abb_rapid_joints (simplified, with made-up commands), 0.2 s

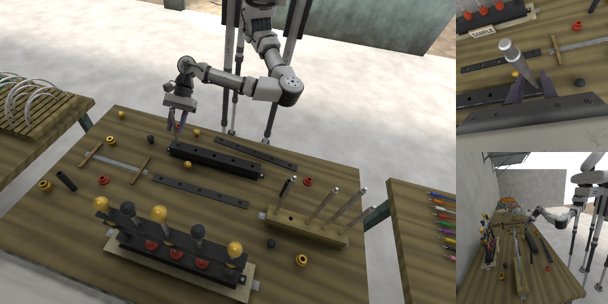R joints -38 80 89 127 142 93 -84, 746 -164 959, 70 0 -71, 1 -100 0, 33. Torso joints 665. Base. Camera 1247 164 1556, -61 -15 -78, -30 95 5
MoveAbsJ [-38.3,79.7,89.3,126.5,142.5,93.3,-84.1], v10, fine, tool0;
g_MoveTo 32.7;
Set_torso [664.6];
Set_base [0.0,0.0,0.0];

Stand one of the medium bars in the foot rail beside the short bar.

MoveAbsJ [-38.4,79.8,89.1,128.1,142.3,94.5,-84.8], v50, fine, tool0;
Set_base [0.0,0.2,0.0];
